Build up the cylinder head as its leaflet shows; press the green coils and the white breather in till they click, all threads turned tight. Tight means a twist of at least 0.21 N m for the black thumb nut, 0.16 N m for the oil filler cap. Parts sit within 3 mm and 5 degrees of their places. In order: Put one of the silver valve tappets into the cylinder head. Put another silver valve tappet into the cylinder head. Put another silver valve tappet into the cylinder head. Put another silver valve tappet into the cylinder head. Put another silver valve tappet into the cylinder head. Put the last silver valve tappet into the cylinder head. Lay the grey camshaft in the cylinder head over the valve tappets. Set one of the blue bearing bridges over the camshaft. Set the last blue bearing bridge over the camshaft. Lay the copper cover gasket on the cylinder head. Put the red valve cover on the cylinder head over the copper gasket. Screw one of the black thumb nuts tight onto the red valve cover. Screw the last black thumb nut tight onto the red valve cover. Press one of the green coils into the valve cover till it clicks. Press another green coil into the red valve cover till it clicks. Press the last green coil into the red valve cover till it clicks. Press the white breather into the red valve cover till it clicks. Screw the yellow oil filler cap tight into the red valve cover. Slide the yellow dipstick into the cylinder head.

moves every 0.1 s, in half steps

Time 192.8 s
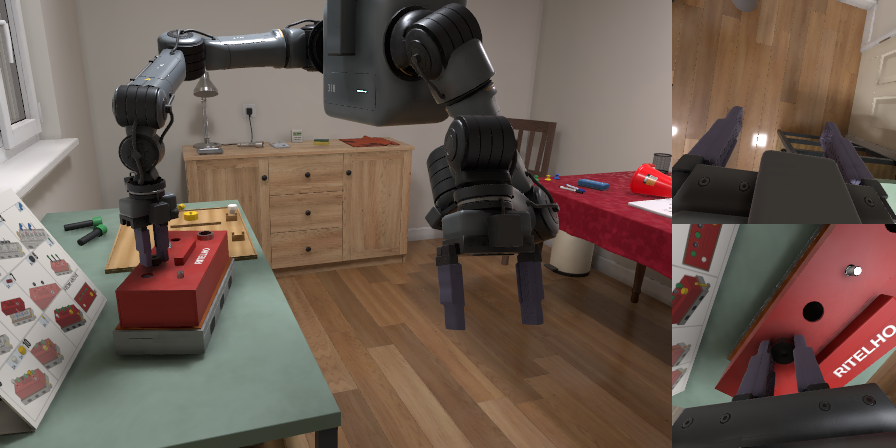C517 R407590481500600500570500571026e408493549 L543569382505590456405491470094e581562469

R500500500500602500500e499498498
R500500500500602500500e501500502
R500500500500602500500e500502500
R500500500500602500500e501496496
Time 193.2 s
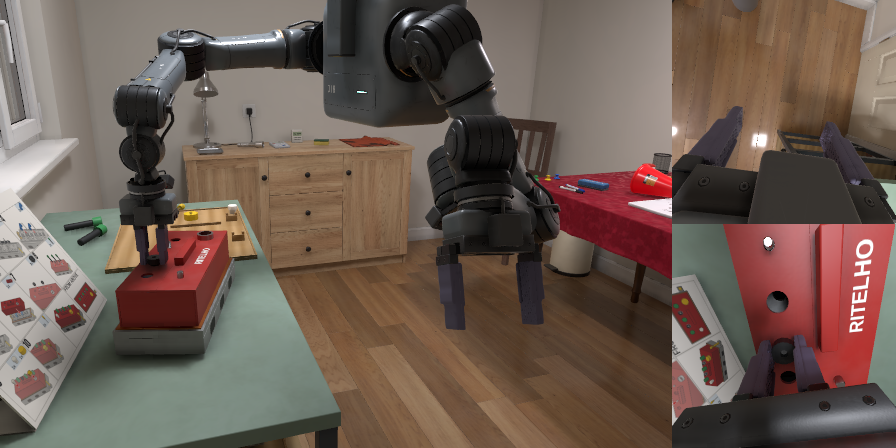C517 R407590481500600500600500500026e408493549 L543569382505590456405491470094e581562468

R500500500500602500500e501498496
R500500500500602500500e501502502
R500500500500604500500e499512502
R500500500500602500500
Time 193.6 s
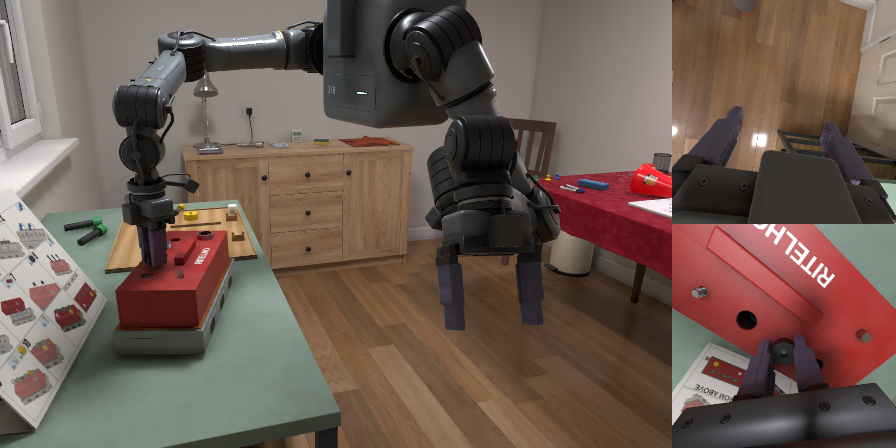C517 R407590481500600500571500429026e409494549 L543569382505590456405491470094e581563468

R500500500500602500500e500522506
R500500500500578500500
R500500500500538500500
hold
